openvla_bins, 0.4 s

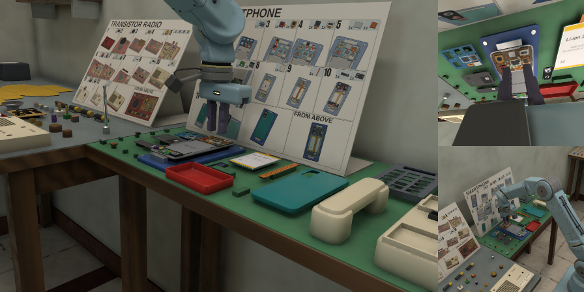R -11 -42 748, -5 96 28, 72 23 -65, 19. Camera 222, 4 -96 -28

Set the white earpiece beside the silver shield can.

143 136 131 128 128 128 67
